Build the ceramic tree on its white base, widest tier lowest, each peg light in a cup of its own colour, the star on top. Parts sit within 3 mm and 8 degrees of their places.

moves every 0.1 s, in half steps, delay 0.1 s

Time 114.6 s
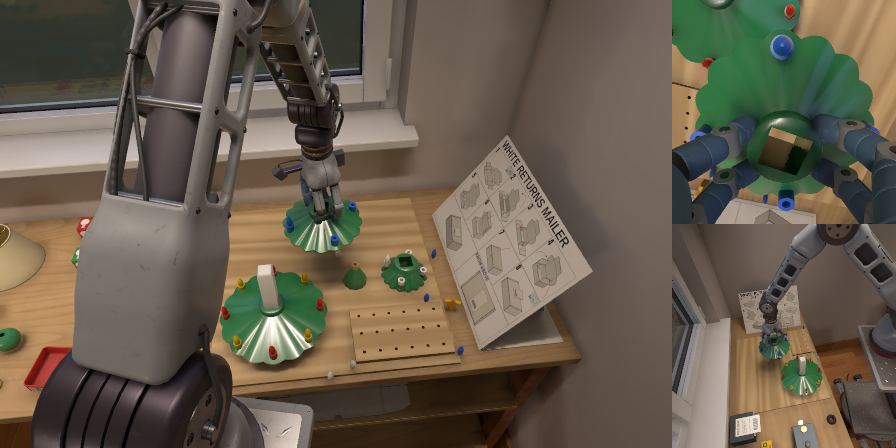C547 R484663415501600501461499592038t519473646i518528646m482527646r482474646e470522358

R437458421499496502500
R435470420499492502500
R435480417500490500500
R436498418498490499500
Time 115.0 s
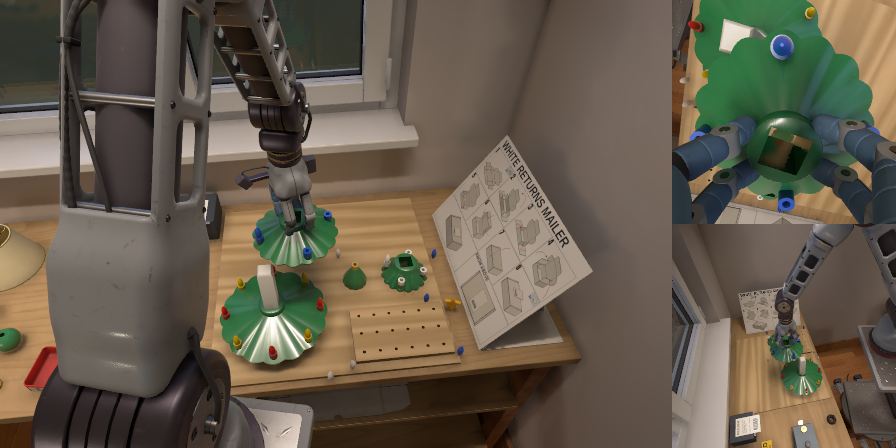C547 R471656398501600501457499590038t519473646i518528646m482527646r482474646e462512346

R443510423497492501500
R459520448499494502500
R478522468499496502500
R491514486
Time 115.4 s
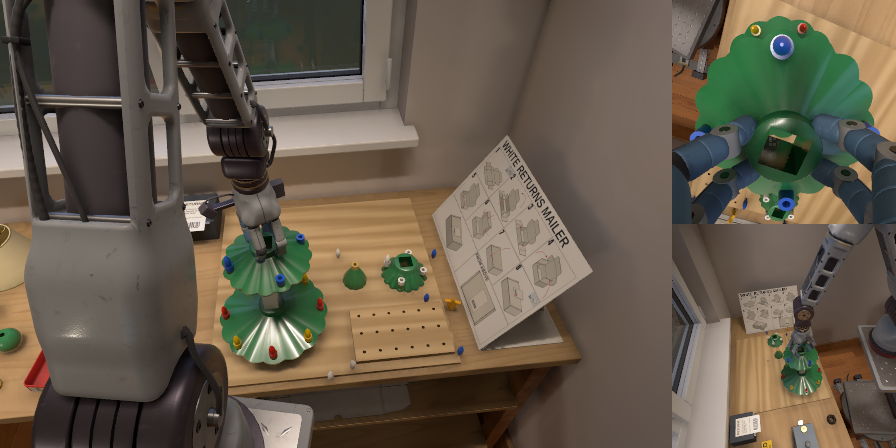C547 R461658385501600501453499588038t519474646i518528646m482527646r482474646e458510344

R497504496
hold
hold
R499506502
R498516504
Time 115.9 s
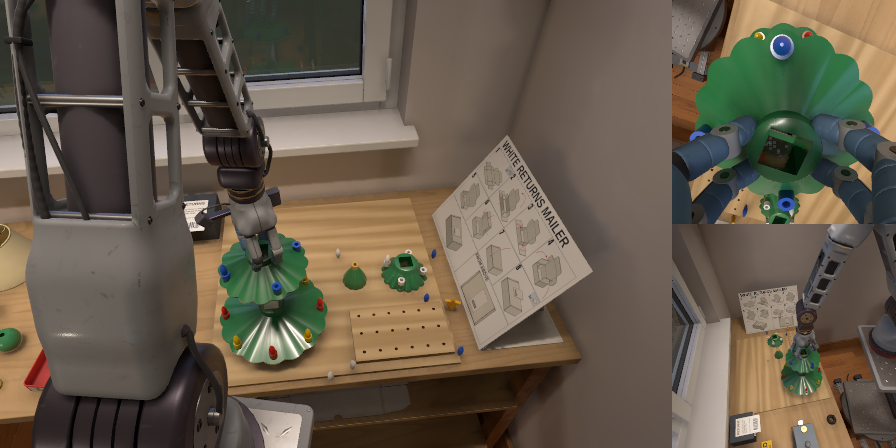C547 R460660384500600500452500588038t519474646i518528646m482527646r482474646e458511345

R498524504498500499500
R499526502
R500534500
R500546500
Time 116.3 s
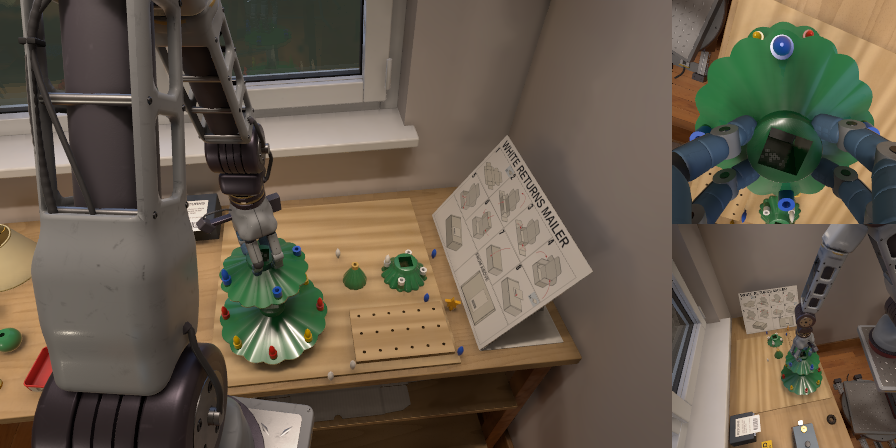C547 R460665384501600500452501588038t519473646i518528646m482527646r482474646e458515351

R500560500
R500570500
R500576500
R500576500
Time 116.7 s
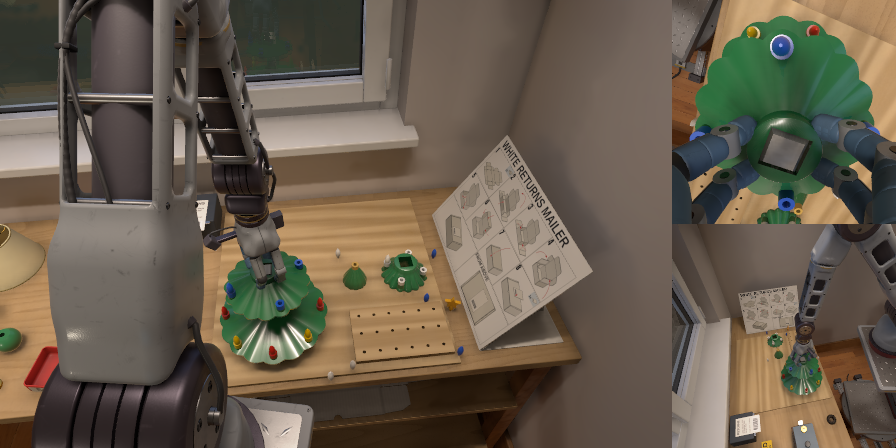C547 R460679384501600499452501588038t519473646i518528646m482527646r482474646e459526363

R500564500
R500548500t500517494i500474491m500475491r500524491
R500528500t500506499i500491498m500491498r500509498
Rt500499500i500500501m500500501r500500501
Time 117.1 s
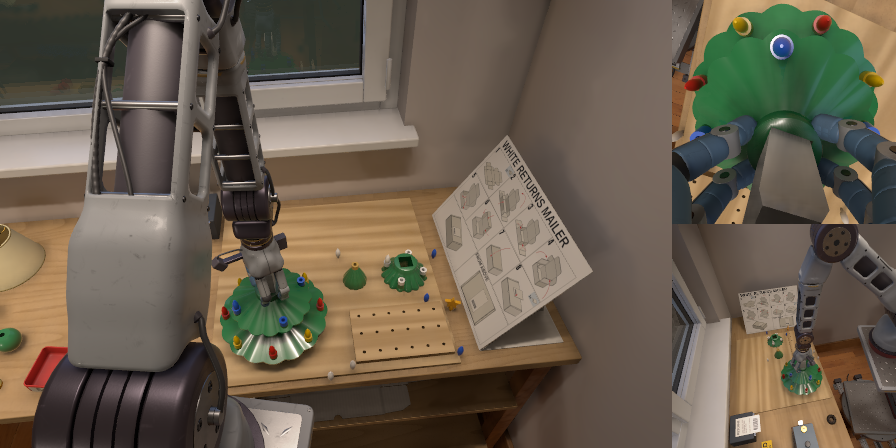C547 R460691384500600500452500588039t519473646i518528646m482527646r482473646e459534371

R500506500i500501500m500501500r500500501
Rm500501500r500500499
R500506500t499500500i500501500r500500499
Rt500498500i500503500m500503500r500498500
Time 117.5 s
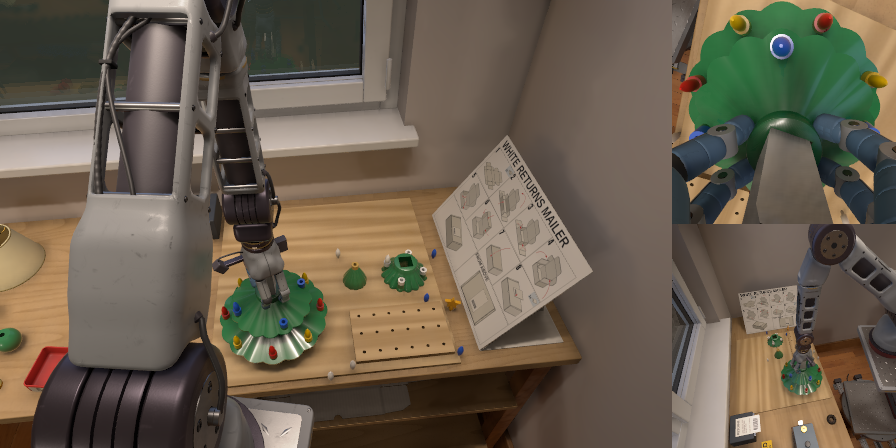C547 R460691384500600500452500588043t519471646i518530646m482529646r482471646e459535371

Rt500493500i500507500m500507500r500493500
Rt500493500i500508500m500508500r500492500
Ri500505500m500505500r500492500
R498486499t500499500i500501500m500501500r500497500
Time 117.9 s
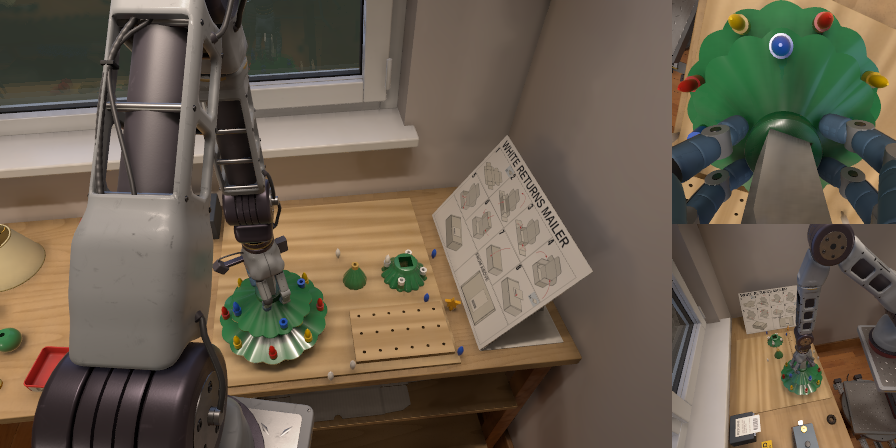C547 R460692384500600500452500588057t519464646i518537646m482536646r482464646e459535372

R498462499r500500501
R498434499499498502500
R500414500r500502500
R512408499500492500500
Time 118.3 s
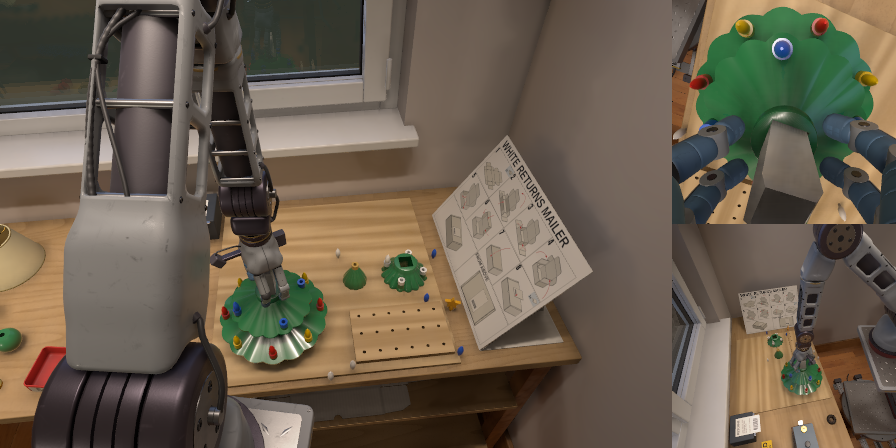C547 R459682384500600499451500587056t519464646i518536646m482536646r482463647e459525362

R532416494500480500500
R560442488500470500500t500503500i500497500m500497500r500503500
R588474482500466500500t500507500i500493500m500493500r500506500
R605504480500464500500t500510500i500490500m500490500r500509500
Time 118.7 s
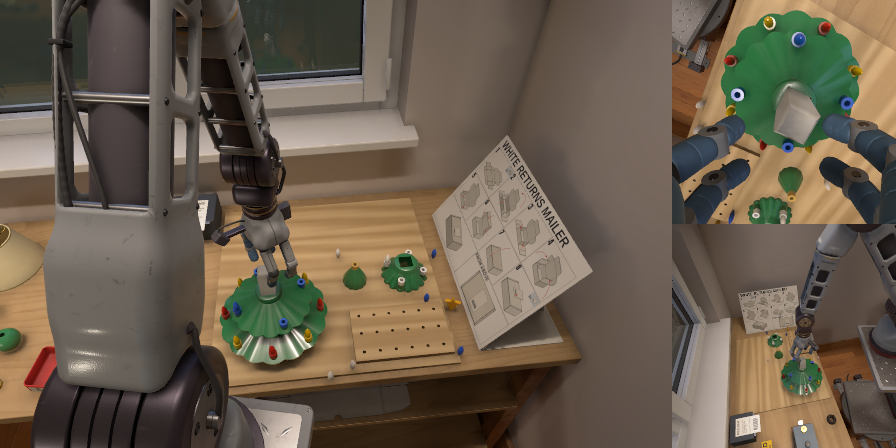C547 R468667382500600500438500579053t519466646i518535646m482534646r482466646e466515350

R608522479500464500500t500511500i500489500m500489500r500511500
R606534478498464499500t500510500i500489500m500489500r500511500
R604538477498464499500t500503499i500495499m500495499r500505499
R604542477501464498500t500510497i500485496m500485496r500515496
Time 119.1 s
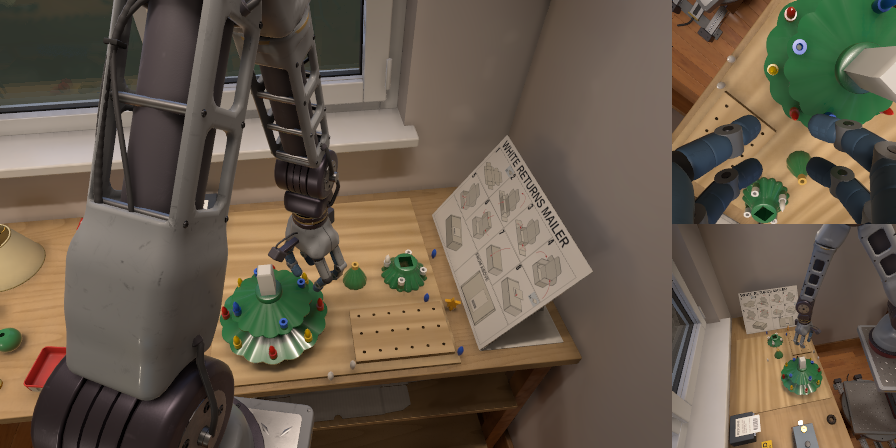C547 R490672378499600499420500561028t519479646i518523646m482522646r482478646e482520351

R602544476501464498500t500502500i500499500m500499500r500501500
R601546478501462498500t500500501i500500501m500500501r500501501
R600546477500462500500t500507498i500490497m500490497r500510497
R600546477500464500500t500499501i500501501m500502501r500499501
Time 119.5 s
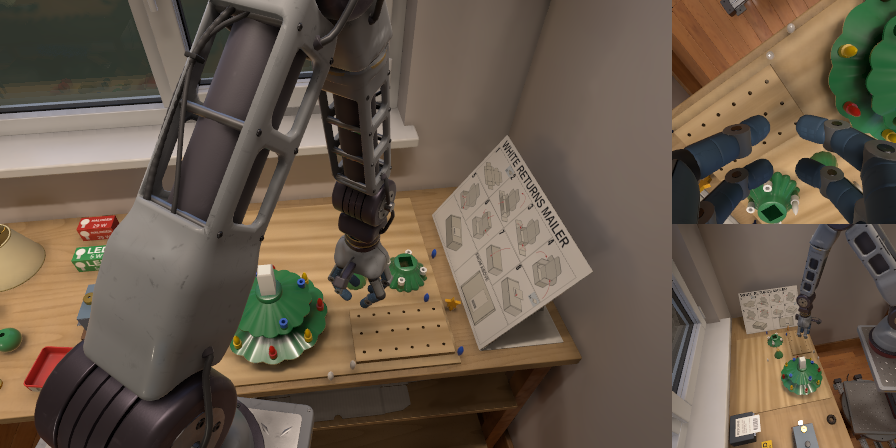C547 R512682373499600500407499537021t519481646i518518646m482518646r482482646e500529351

R600548477499464497500
R600548477499462497500
R600548477501462498500m500503501
R599548474501462498500
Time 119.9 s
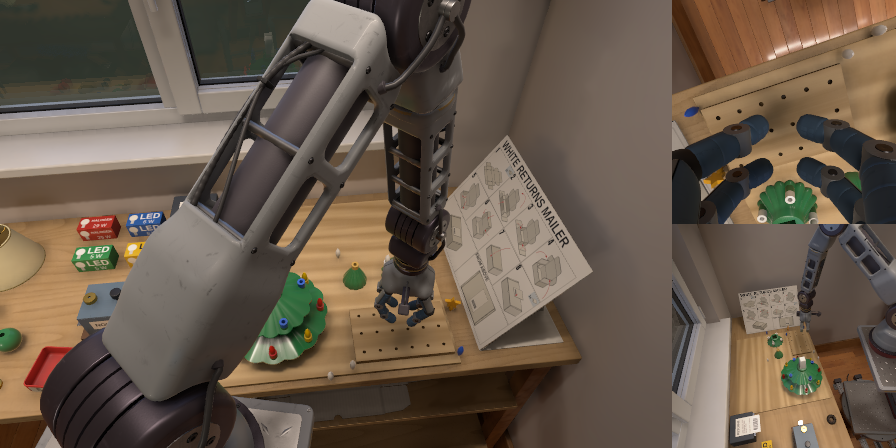C547 R532692368499600499401500512021t519481647i518518646m482519646r482482646e516539348

R598550476501462498500r500499500
R595552477500464500500
R591552477500466500500
R574548479501472498500
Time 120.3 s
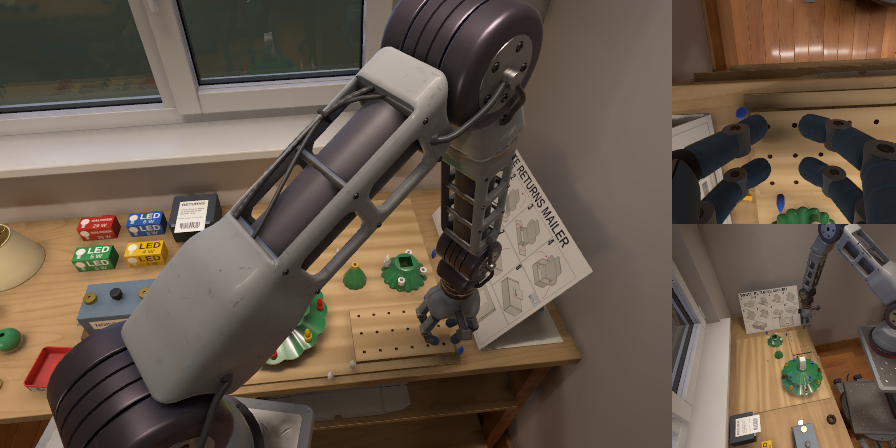C547 R553702363499600500401499485022t519481647i518519646m482519646r482481646e530552344

R548542486501482498500
R525528495499490497500
R510512498
hold
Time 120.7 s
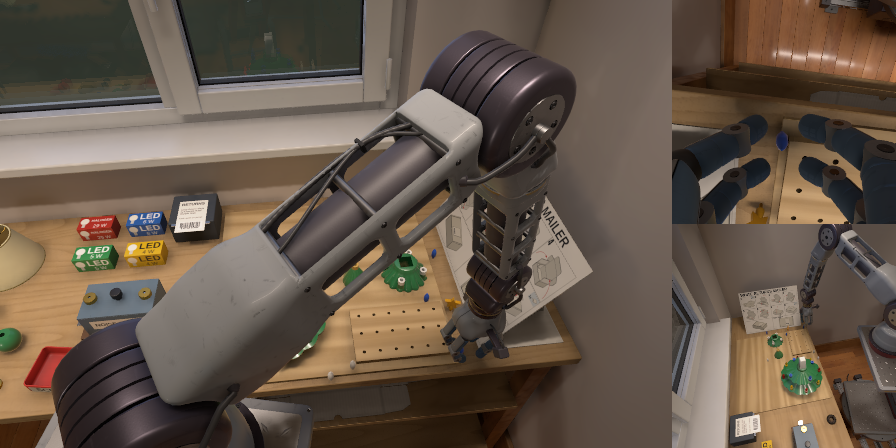C547 R562710361500600500404500473022t519481647i518519646m482519646r482481646e535558342

hold
hold
R498520499
R498538499t500502500i500499500m500499500r500501500
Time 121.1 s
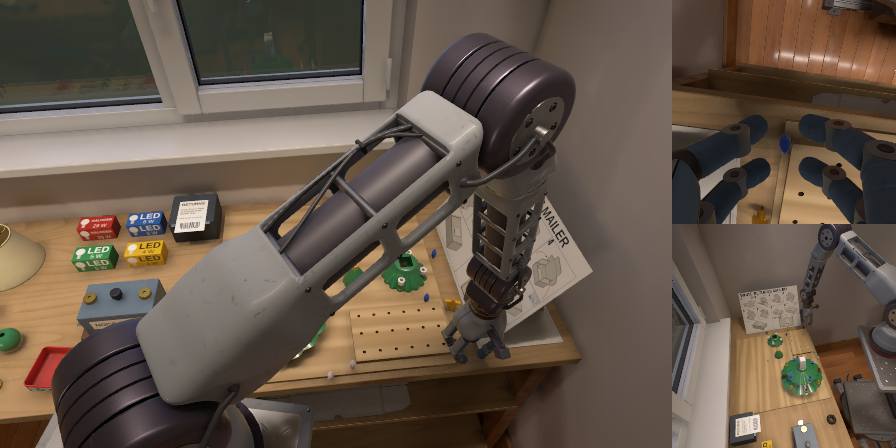C547 R562713361500600500404500473022t519481647i518519646m482519646r482481646e535559342

R500546500t500505500i500496500m500495500r500505500
R500540500t500505500
R500526500t500505500i500496500m500495500r500505500
Rt500505500i500496500m500495500r500505500
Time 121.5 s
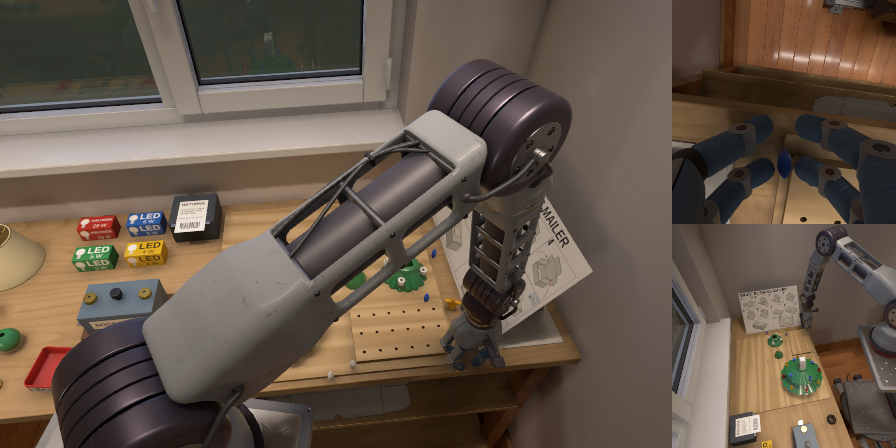C547 R562719361500600500404500473012t519487647i518515646m482514646r482486647e538566344

Rt500505500i500496500m500495500r500505500
R499498502t500505500i500496500m500498500r500502500
R493484501t500505500i500496501m500500499r500500499
R482468500500502500500t499505500i500496500m500500499r500500499
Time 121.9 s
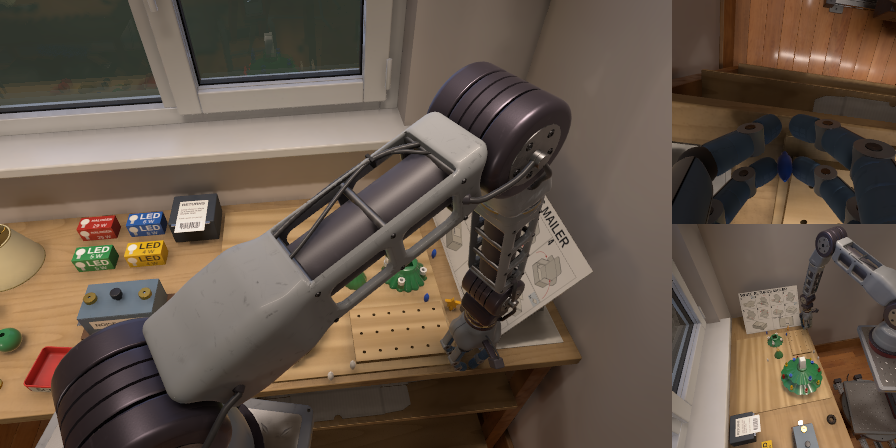C547 R561718361500600500404500473002t519493647i518511647m482513647r482487647e537565344

R454460501i500495500
R424462504500502500500t500501500
R402462504500504500500t500504498i500493497m500493498r500507498
R394464502t500510495i500486493m500486494r500515494
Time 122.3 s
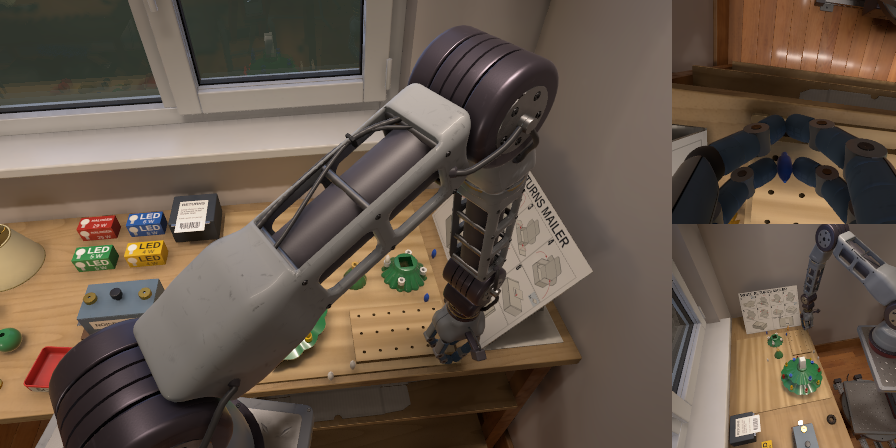C547 R547710361501600500403501475000t518495647i518508647m482513646r482487646e530555347

R391468502501502503500t500504498i500495497m500495498r500506498
R392470505499502502500t500503498i500496498r500504498
R393470503t500502499i500497499m500496499
R391468503500502500500i500496498
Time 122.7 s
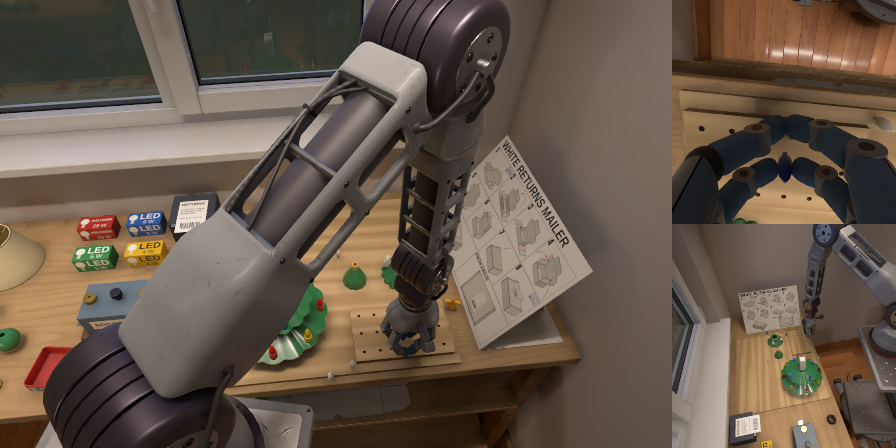C547 R524703362500600500403500477000t518495646i518508646m482513646r482488646e517546354

R391468502500504500500r500504499
R390468504
R392466505499502502500i500497498
R392464505499502502500
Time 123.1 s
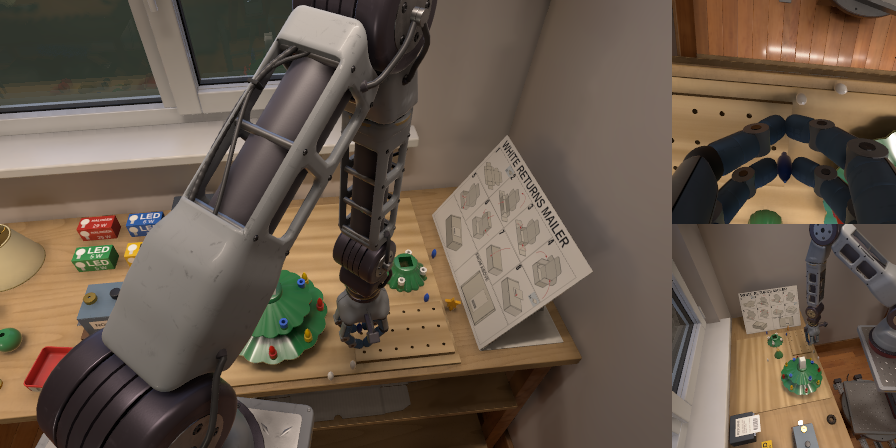C547 R501696362500600500402500479000t518495647i518508646m482512646r482488646e501539360

R393466503500504500500
R393466503
R396466505501502503500i500496499
R404470507501502503500
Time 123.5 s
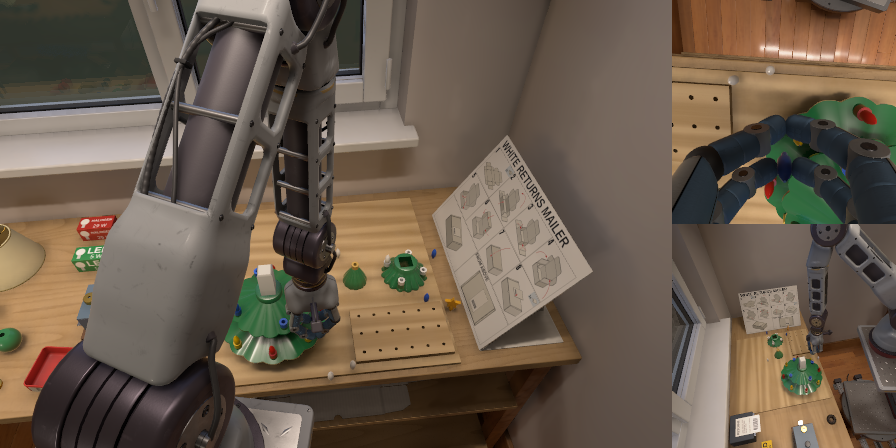C547 R479689363500600500402500481000t518495646i518508646m482512646r482488646e480531364

R433486504
R460502504500502500500
R484508501
hold
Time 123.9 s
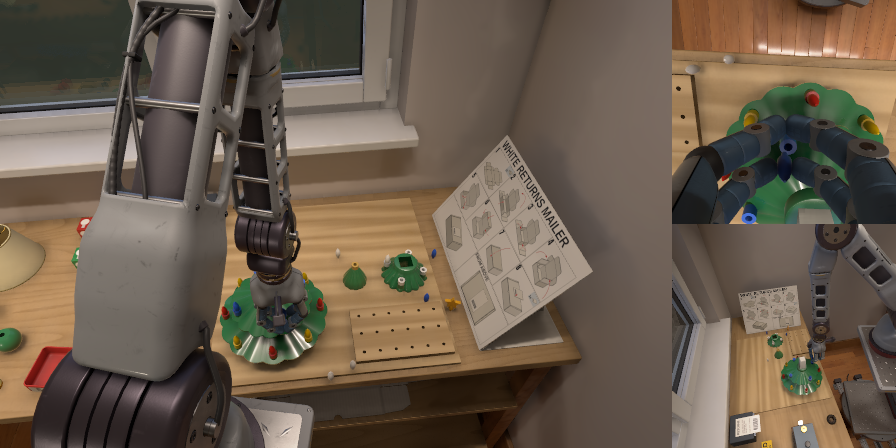C547 R469688364500600500402500482000t518495646i518508646m482512646r482488646e470530366

hold
hold
R500504500
R498510499
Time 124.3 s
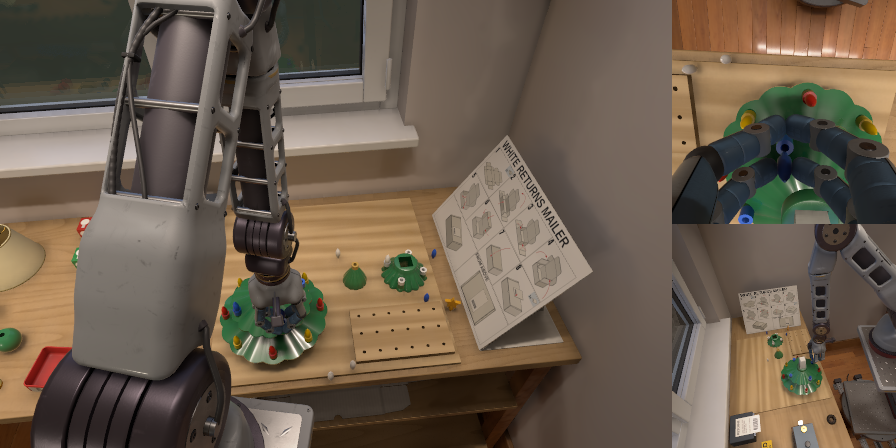C547 R469688364500600500402500482000t518495646i518508646m482512646r482488646e470530366

R498516499
R500518500
R500518500t500499499i500499499m500498499r500503499
R500516500t500493500i500504500m500501500r500499500
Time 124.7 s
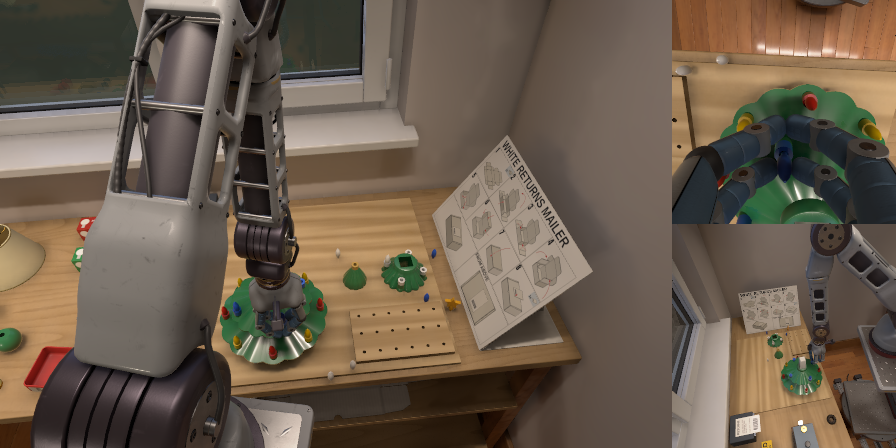C547 R469691364500600500402500482000t518495646i518508646m482513646r482488646e470534369

R500510500t500489500i500508500m500503500r500497500
hold
Rt500496500i500504500r500498500
Rt500499500
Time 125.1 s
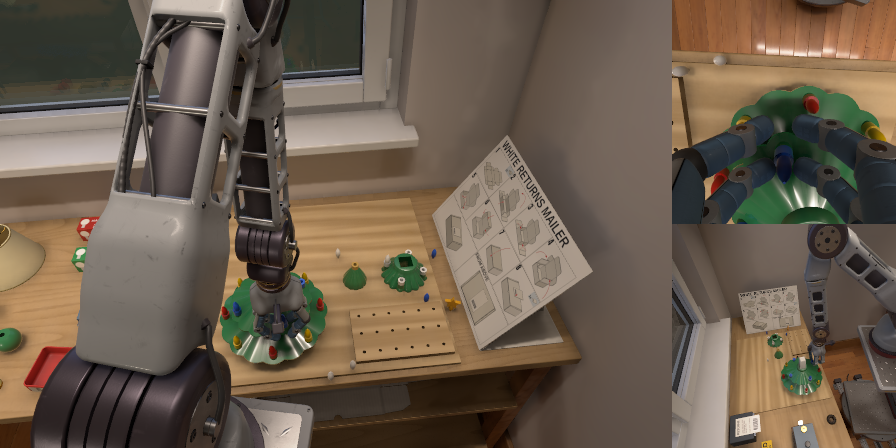C547 R469693364500600500402500482015t518485646i518515646m482515646r482485646e471535370

R502496501t500498500i500502500m500502500r500498500
R504474502500506500500t500496500i500504500m500504500r500496500
R511452505500512500500t500497500r500497500
R532452516500522500500
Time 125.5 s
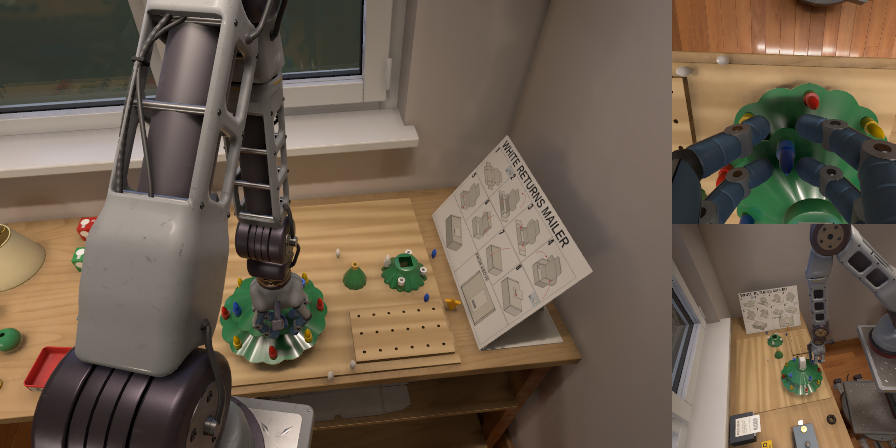C547 R470688364500600500401500486021t518481646i518518646m482518646r482482647e471530366

R557470529500532500500
R577494539500538500500
R585512541500540500500
R589524541499540502500
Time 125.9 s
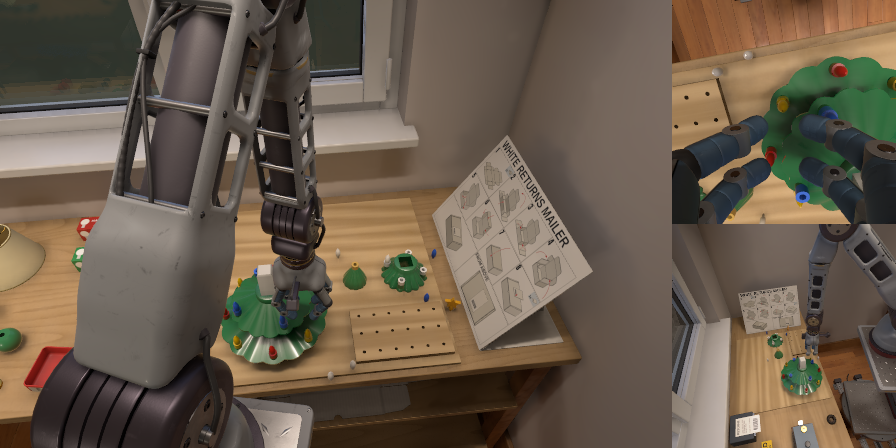C547 R484685372500600500401500511022t518481646i518519646m482519646r482481647e481528361

R590528539500540500500
R592532540500538500500
R591534538500538500500
R590534535500540500500
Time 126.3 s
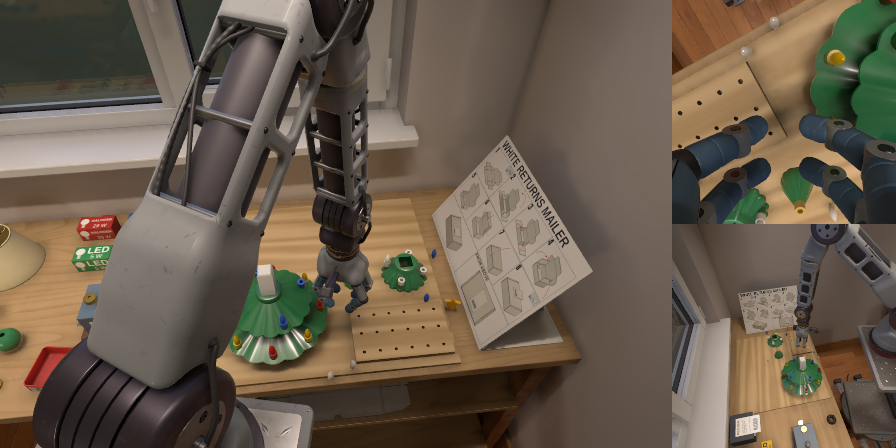C547 R503692380499600500408499539022t518481646i518519646m482519646r482481647e494536362

R588532534501540498500
R588532534501540498500
R588532534500538500500
R588532534500538500500
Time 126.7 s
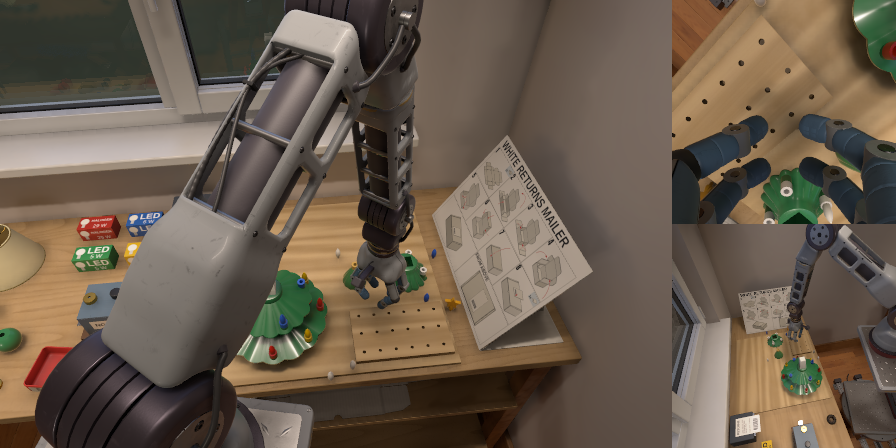C547 R521698387499600500423499564022t518481646i518519646m482519646r482481647e506546363

R588532534501540498500
R584534534501538498500
R576536532500536500500
R554534526500526500500
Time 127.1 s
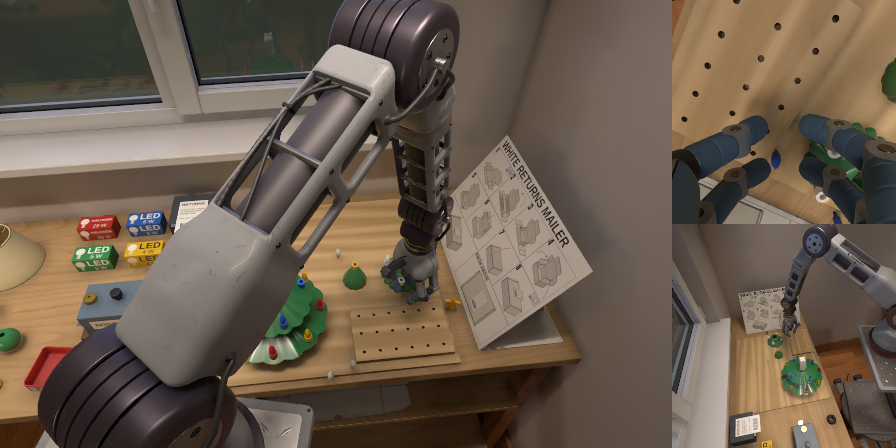C547 R539706394499600500443500582022t518481646i518519646m482519646r482481647e515557363

R532530516501516498500
R513518509
R504506502
R500498500500500500500
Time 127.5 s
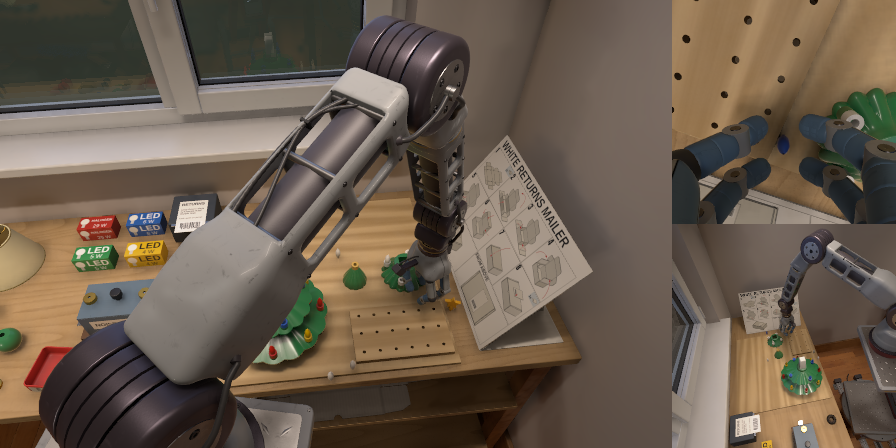C547 R543710396500600500449500586022t518481646i518519646m482519646r482481647e517562364

hold
hold
R500520500
R502540501t500501500i500499500m500499500r500502500
R502550501t500505500i500496500m500495500r500505500
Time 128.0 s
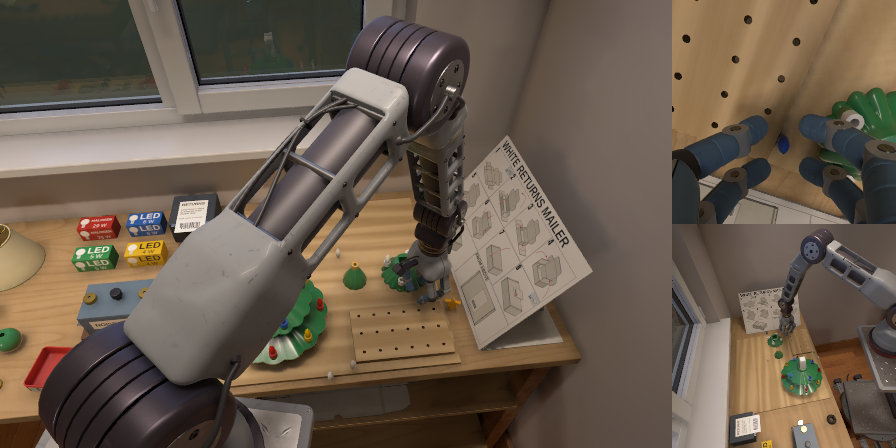C547 R543712396499600500449500586022t518481646i518519646m482519646r482481647e518565365

R501544498
R501528498t500505500i500496500m500495500r500505500
Rt500504500i500496500m500495500r500505500
Rt500504500i500496500m500495500
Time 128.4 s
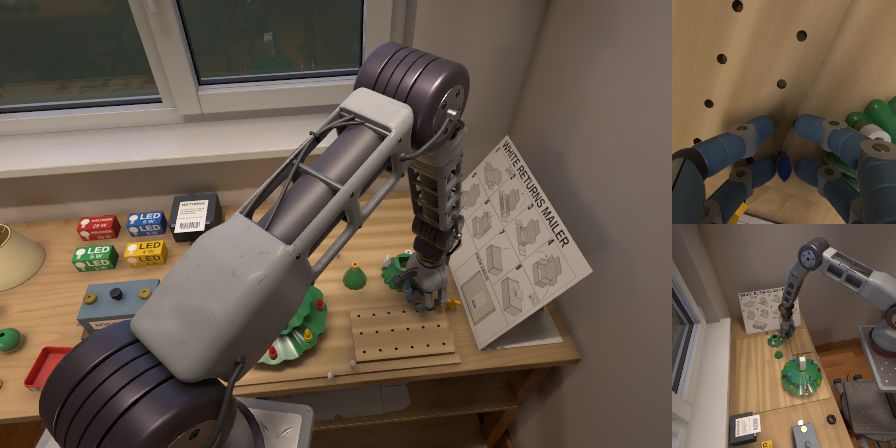C547 R543719396499600500449500586012t518487646i518515646m482514646r482487646e520570366

R497500501t500504500i500496500m500498500r500502500
R495488502500504500500t500504500i500496500m500501500r500499500
R486474502500508500500t500504500i500496500
R460462504500518500500t500504500i500496500
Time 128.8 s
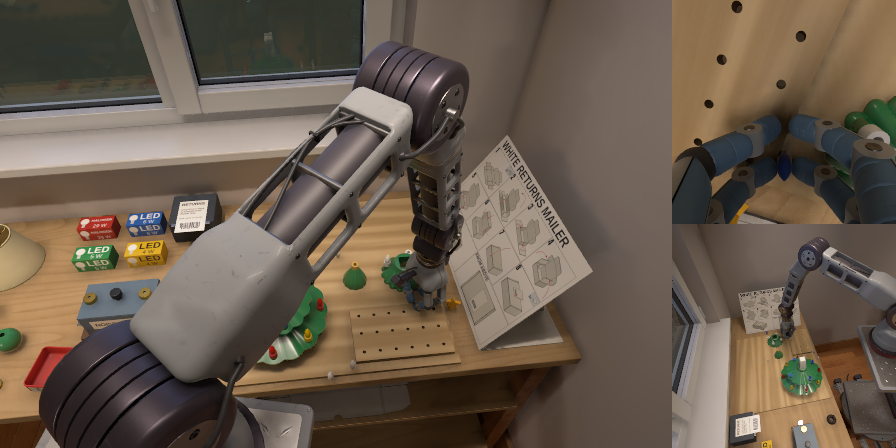C547 R543718397500600500451500587003t518492646i518510646m482514647r482487647e518568366

R435460509500528500500t500503500i500496500
R412462513500534500500i500496500
R404464516500536500500t500503499i500496498m500494498r500505498
R401466519500538500500t500509495i500487493m500485494r500514494
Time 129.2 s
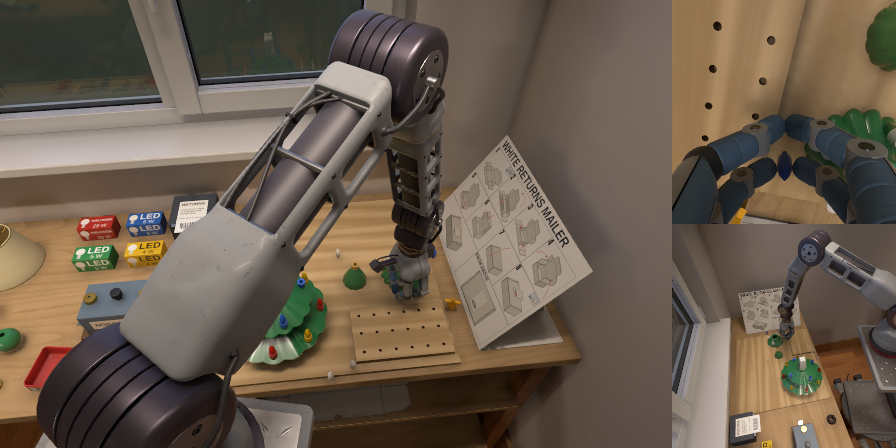C547 R528710399500600500469500595000t518494647i518508647m482514647r482486647e507558369

R401468519500540500500t500504498i500495498m500493498r500506498
R400468520500540500500
R398470520499540502500
R400470520499538502500m500495498
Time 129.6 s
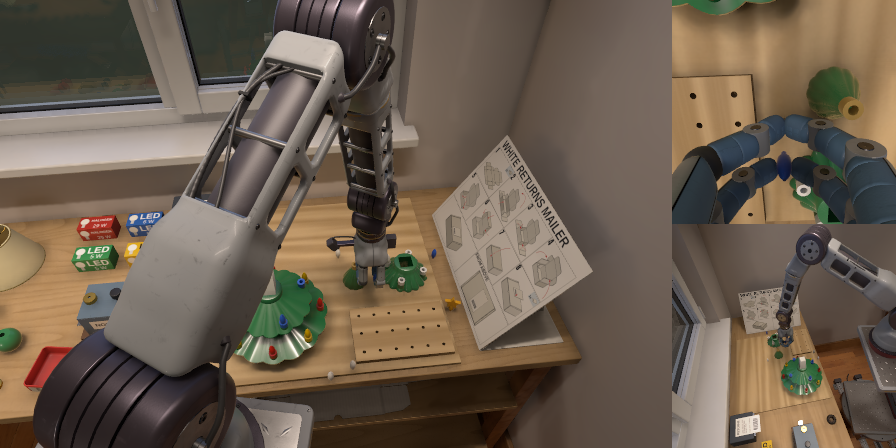C547 R507703402501600500497500600000t518495646i518507647m482512647r482488646e492550373

R401470519500538500500
R400470516502540501500t500503499i500496498
R398470515502540501500
R399470513499540502500
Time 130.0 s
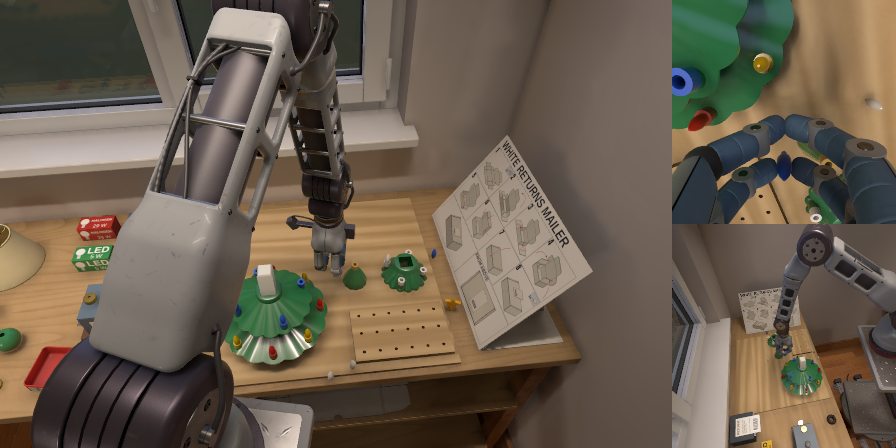C547 R486697406501600501526499597000t518495647i518507646m482512646r482488646e476544375

R399470509499538502500
R399470504500540500500
R400470498500540500500
R402474490499538502500t500502498
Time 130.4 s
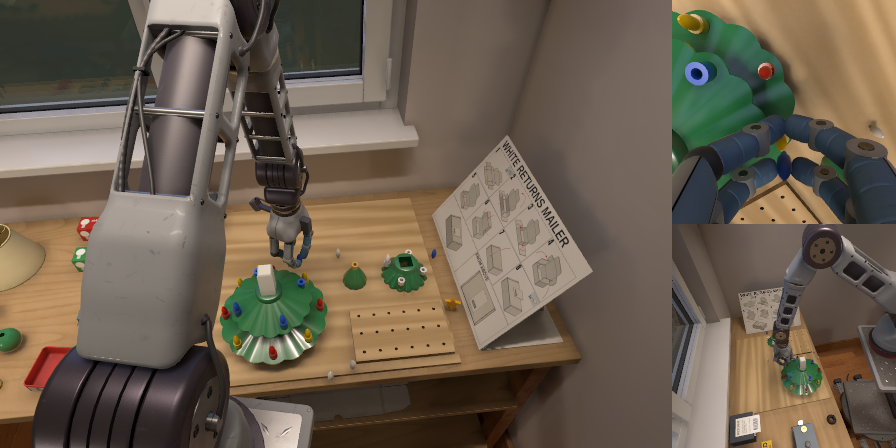C547 R465690408501600500552499586000t518495647i518507646m482512646r482488646e460538374

R410480483501534503500
R436496481500526500500i500497498
R463510484500516500500
R485512490t500503499
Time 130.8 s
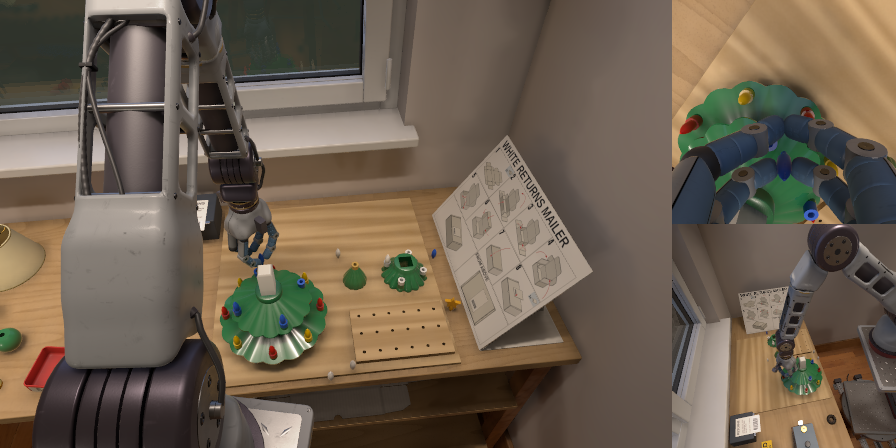C547 R449688404501600500569499573000t518494646i518507646m482512646r482488646e450536372

hold
R502500501500502500500
hold
R500500500500500500500
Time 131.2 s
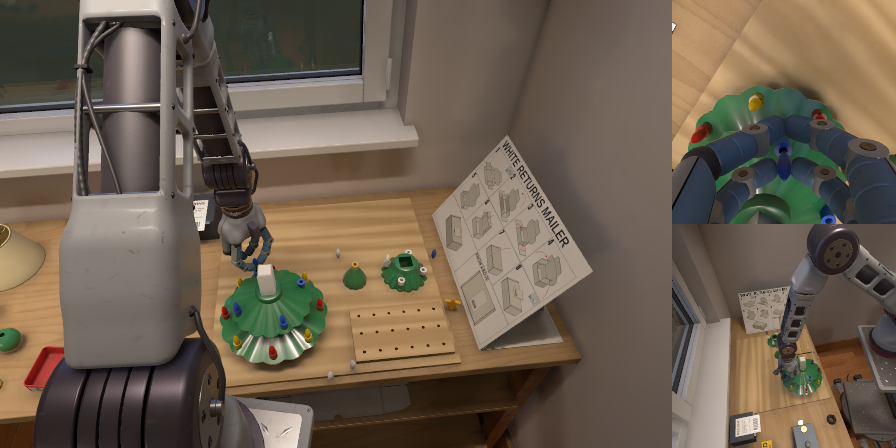C547 R448689403501600500571500571000t518495646i518508646m482512646r482488646e450536373

hold
R500502500
R501504498
R501512498
R501518498t500502499
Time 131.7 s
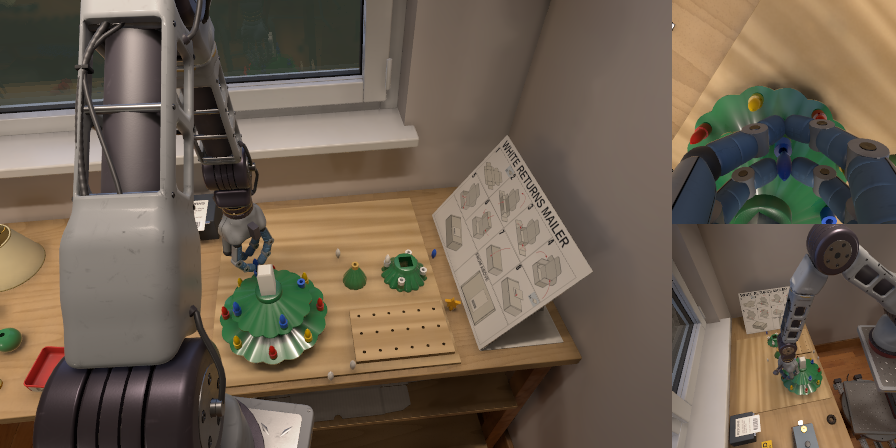C547 R448690403501600500570500571000t518495646i518508646m482512646r482488646e450537373

R500518500t500499500i500499500m500497499r500503499
R500514500t500493501i500505501m500501500r500499500
R500508500t500490500i500508501m500503500r500497500
R500504500t500491500i500508501m500503500
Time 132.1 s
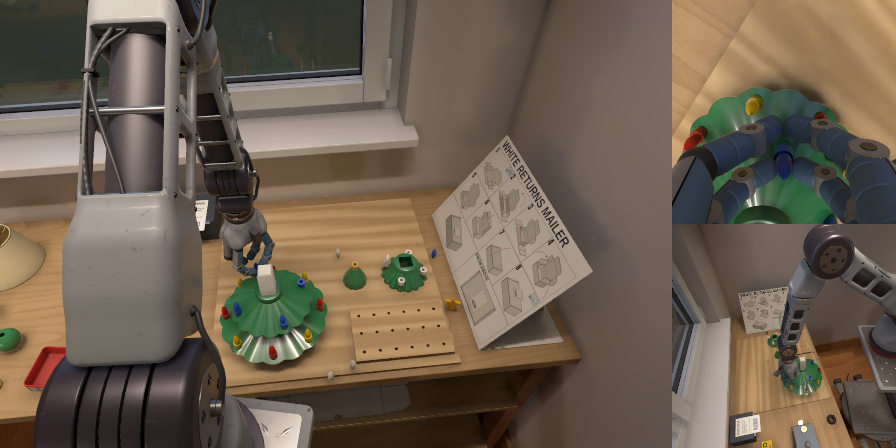C547 R448693403501600500570500571007t518489646i518511646m482513647r482486646e450539375

Rt500495500m500503500r500498500
Ri500502500
R500496500t500499500i500502500m500503500r500498500
R502476501t500497500i500503500m500503500r500496500
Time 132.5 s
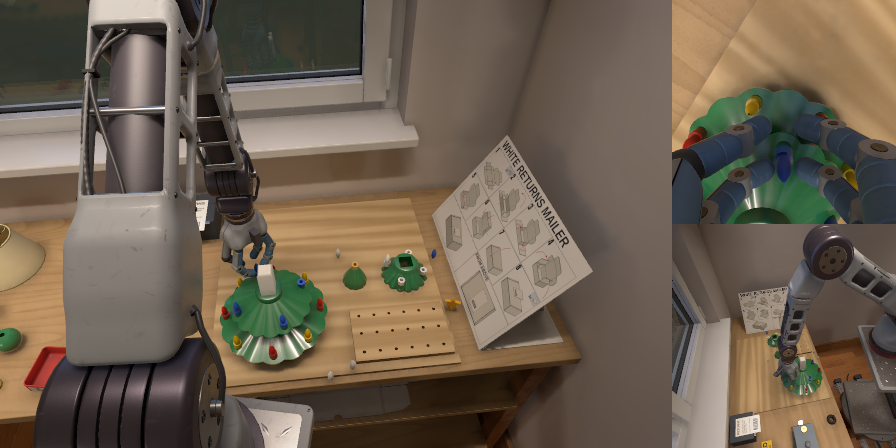C547 R448693403501600500570500571017t518484646i518516647m482516647r482484646e450539375

R512458504500502500500m500503500r500497500
R541456512502506501500
R572470521500510500500
R594490528500510500500
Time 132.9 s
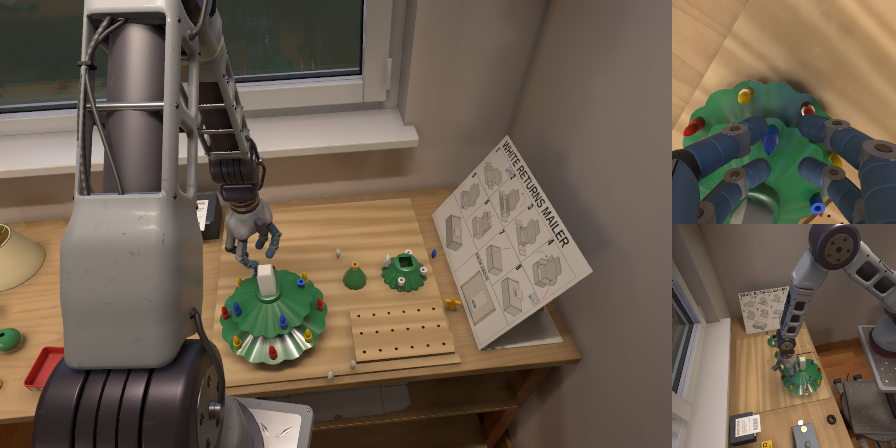C547 R456685405500600500573499568022t518481646i518519647m482519647r482481646e456534371

R601508531500508500500
R604520533500508500500
R602524534500510500500
R602526534500510500500
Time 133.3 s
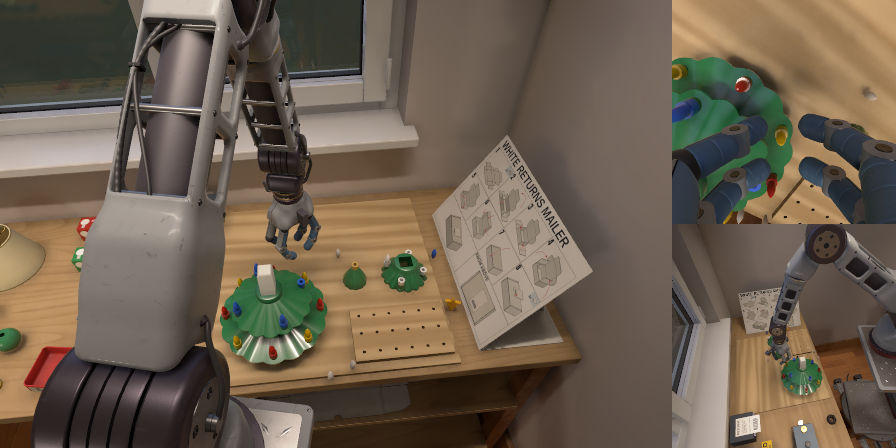C547 R477688412500600500577500563022t518481646i518519647m482519647r482481646e471539373

R602526534500508500500
R600528533501508498500
R600528533501508498500
R600528533501508498500
